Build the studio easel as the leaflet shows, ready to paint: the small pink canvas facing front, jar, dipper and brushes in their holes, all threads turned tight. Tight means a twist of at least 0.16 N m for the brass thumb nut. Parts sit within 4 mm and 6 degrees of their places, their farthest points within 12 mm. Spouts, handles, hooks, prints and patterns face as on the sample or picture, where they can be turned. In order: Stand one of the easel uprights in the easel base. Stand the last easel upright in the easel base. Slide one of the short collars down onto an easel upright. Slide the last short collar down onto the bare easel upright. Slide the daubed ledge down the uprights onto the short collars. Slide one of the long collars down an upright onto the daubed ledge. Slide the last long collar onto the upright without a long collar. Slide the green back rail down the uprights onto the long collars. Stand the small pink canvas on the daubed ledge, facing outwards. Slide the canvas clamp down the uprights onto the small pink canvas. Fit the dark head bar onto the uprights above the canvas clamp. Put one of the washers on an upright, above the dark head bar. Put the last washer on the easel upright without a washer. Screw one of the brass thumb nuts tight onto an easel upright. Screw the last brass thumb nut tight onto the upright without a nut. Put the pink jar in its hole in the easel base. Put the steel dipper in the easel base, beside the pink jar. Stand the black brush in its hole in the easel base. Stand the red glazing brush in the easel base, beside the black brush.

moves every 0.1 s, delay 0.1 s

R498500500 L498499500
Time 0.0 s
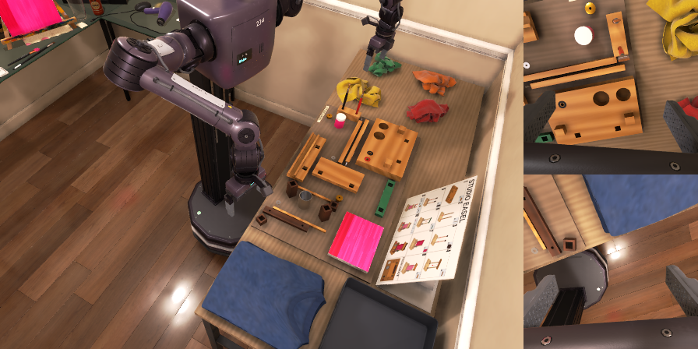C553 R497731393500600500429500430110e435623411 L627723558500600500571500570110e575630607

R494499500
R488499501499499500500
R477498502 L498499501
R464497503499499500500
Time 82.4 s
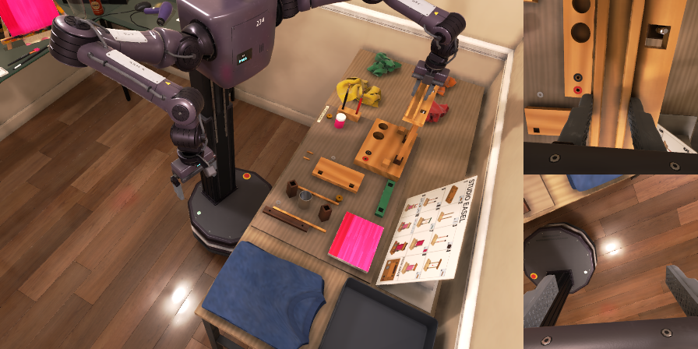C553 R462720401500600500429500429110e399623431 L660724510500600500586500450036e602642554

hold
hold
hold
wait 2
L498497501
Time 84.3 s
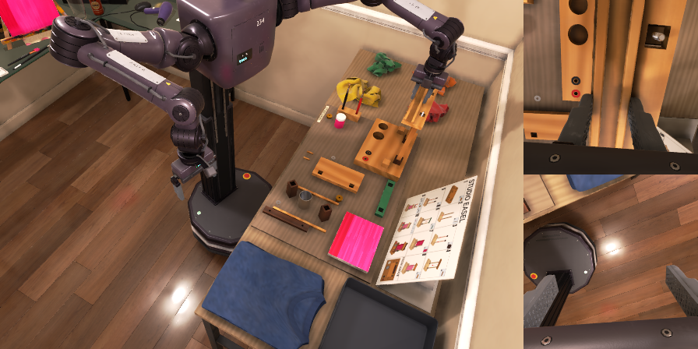C553 R462720400500600500429500429110e399623431 L661728510500600500586500449036e602644554

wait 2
L499503501
L499509501
L498517501
L498523502
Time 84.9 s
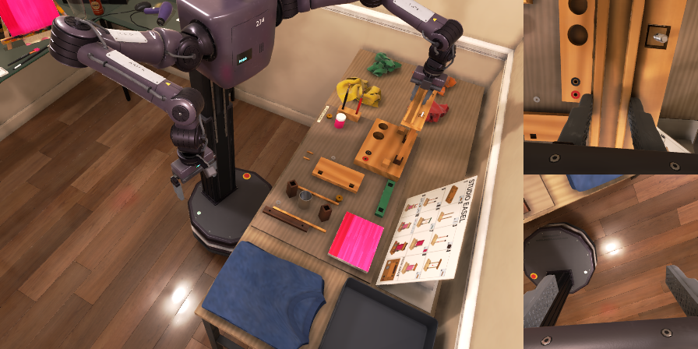C553 R462720400500600500429500429110e399623431 L661731510500600500586500449036e602645553

L499528502
L499532502
L498537501500500500500e500517487
L499541501e501522485
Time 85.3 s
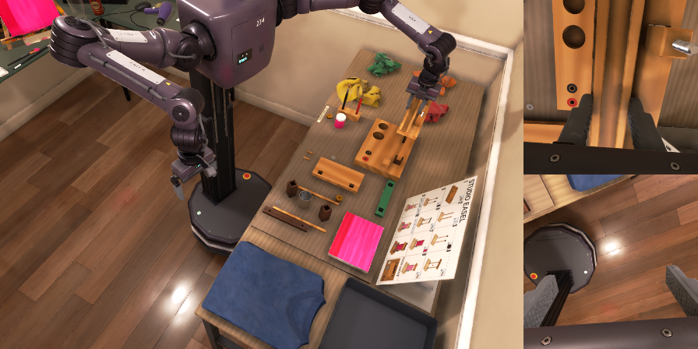C553 R462720400500600500429500429110e399623431 L661744510500600500586500449036e603651552

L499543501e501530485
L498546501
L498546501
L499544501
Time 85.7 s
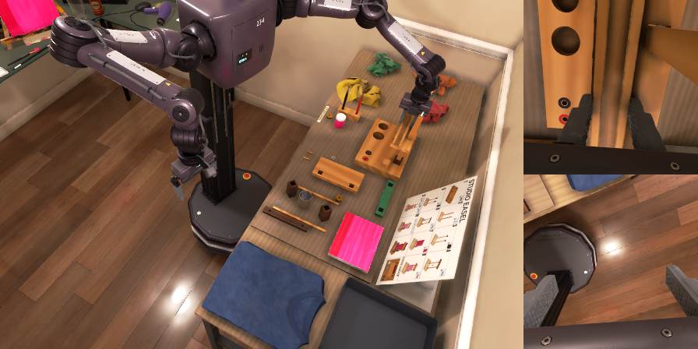C553 R462720400500600500429500429110e399623431 L661764510500600500586500449036e603663547

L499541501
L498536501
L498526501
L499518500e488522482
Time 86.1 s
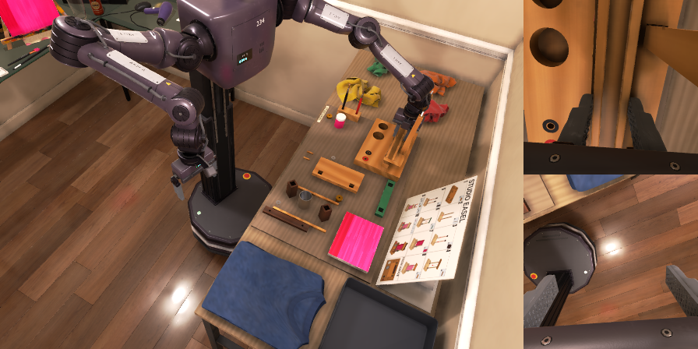C553 R462720400500600500429500429110e399623431 L661783511499600500586501449023e598678537

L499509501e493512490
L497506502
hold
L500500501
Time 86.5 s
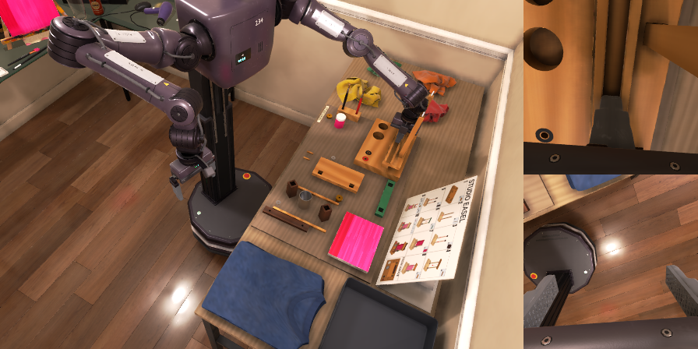C553 R461720400500600500429500429110e399623431 L661787510500600500586500449000e595683532

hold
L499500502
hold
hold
